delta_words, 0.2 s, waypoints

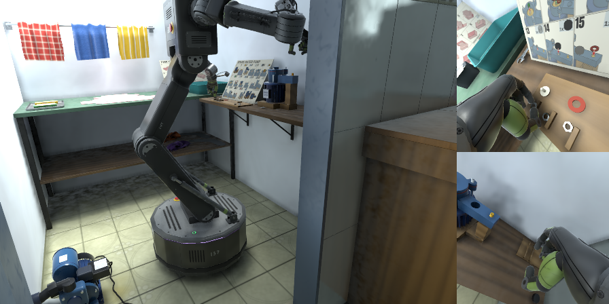R 322 -9 1333, 1 100 0, 87 0 50, 23, tips 17 21 106, 17 73 107, 6 44 74, -10 40 66, -21 39 60. L -98 251 1933, -1 100 1, 1 1 -100, 2, tips 18 -33 106, 18 -58 108, 6 -43 69, -10 -41 61, -22 -40 55. Base. Camera 1027, -1 32 95, 100 3 0

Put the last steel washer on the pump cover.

R right 0 tipaway 0 open 1t500500500i500501500m500500500r500500500l500500500 L up 13 close 2t500498499i500503498m500500500r500500500l500500500 B500500500
